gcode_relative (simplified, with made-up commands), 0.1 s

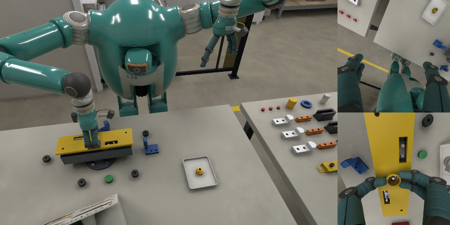R 438 -200 947, 5 0 -100, 100 -1 5, 21, tips 0 -21 129, 12 17 131, -12 17 132. L 301 270 1152, 1 0 -100, 42 -91 1, 126, tips 0 75 145, 12 -74 147, -12 -74 147. Base. Camera 939 -50 1548, -69 15 -70, 20 98 2

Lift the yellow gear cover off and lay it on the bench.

T1 G91 G1 X0.1 Y-0.2 Z4.8 A0.0 B0.0 C0.0 S6.7
